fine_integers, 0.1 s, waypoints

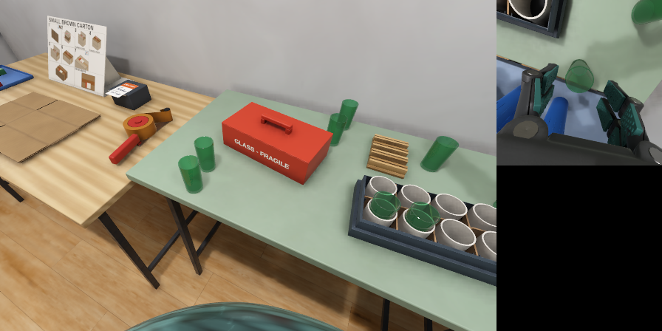R 631 -510 143, 0 1 -100, 99 -13 0, 71. Base. Camera 129 20 498, 69 19 -70, 26 -96 0
63079,-51046,14276,-23600,-20720,-110,7070,0,0,0

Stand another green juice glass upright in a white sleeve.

63079,-51046,11276,-23673,-20624,-51,7070,39,2,2
